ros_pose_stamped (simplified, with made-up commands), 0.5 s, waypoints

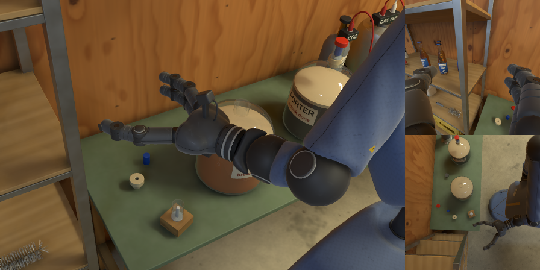R 418 335 1286, 83 54 -12, 54 -84 -5, 143, tips 0 -84 177, 15 82 179, -15 82 179. Camera -181 530 1844, 62 -34 -71, -40 -91 9
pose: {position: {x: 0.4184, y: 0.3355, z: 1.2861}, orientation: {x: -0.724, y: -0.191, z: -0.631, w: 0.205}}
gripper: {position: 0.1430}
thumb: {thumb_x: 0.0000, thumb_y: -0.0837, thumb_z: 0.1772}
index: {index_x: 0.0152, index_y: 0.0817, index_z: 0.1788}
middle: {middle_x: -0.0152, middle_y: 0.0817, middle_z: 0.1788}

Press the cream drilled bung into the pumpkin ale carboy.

pose: {position: {x: 0.4695, y: 0.3242, z: 1.2198}, orientation: {x: -0.853, y: -0.226, z: -0.428, w: 0.198}}
gripper: {position: 0.1099}
thumb: {thumb_x: 0.0000, thumb_y: -0.0699, thumb_z: 0.1765}
index: {index_x: 0.0152, index_y: 0.0602, index_z: 0.1780}
middle: {middle_x: -0.0152, middle_y: 0.0602, middle_z: 0.1780}
